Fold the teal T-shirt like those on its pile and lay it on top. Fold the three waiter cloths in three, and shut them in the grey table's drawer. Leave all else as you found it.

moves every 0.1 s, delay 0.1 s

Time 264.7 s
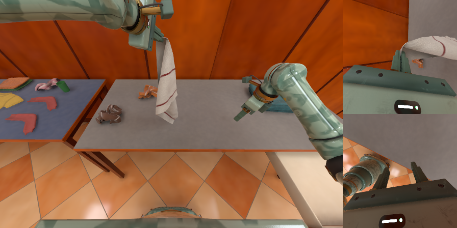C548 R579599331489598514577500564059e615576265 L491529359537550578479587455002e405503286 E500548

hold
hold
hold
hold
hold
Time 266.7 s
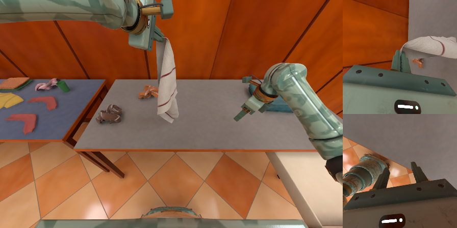C548 R579599331489598514577500564059e615576265 L491529359537550578479587455002e405503286 E500548

hold
hold
hold
hold
hold
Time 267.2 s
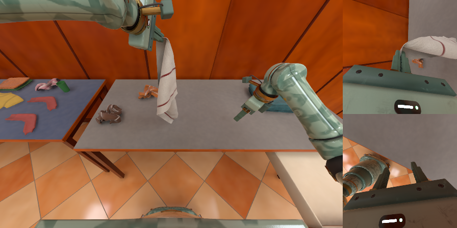C548 R579599331489598514577500564059e615576265 L491529359537550578479587455002e405503286 E500548

hold
hold
hold
hold
hold
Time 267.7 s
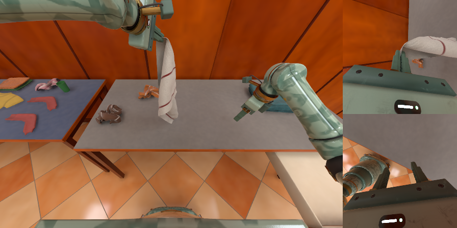C548 R579599331489598514577500564059e615576265 L491529359537550578479587455002e405503286 E500548

hold
hold
R498499498501499501500 L500499498500502500500
R496498497502498503500 L500499497500504500500
R494498497503498504500 L499499496500506500500
R493497497503498505500 L499499495500507500500
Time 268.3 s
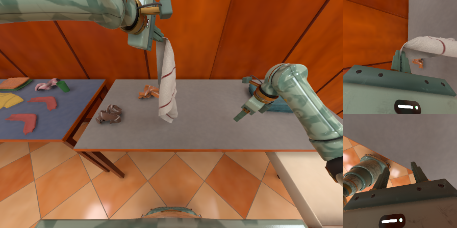C548 R578599330486598515576501565059e615577264 L491529358540550577477587456002e403504285 E500548

R492498497503497505500 L500499495499508501500
R492498496503497506500 L500499495499508501500
R492498496504497506500 L500498495500508500500
R491498495504497507500 L500499494500509500500
R490497495505496507500 L500498493500510500500
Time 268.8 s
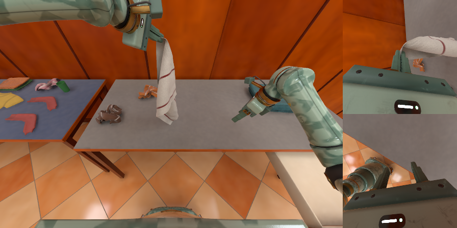C548 R573598328476595520572504569059e615581260 L491528356550550571471587459002e399507284 E500548

R490497495505496507500 L500498493500510500500
R489497495505496508500e493515492 L500498493500511500500
R489497495505496508497 L500499493500512500500
R488497495505496508500 L500499493500512500500
R488497494505496509500 L499498493500512500500
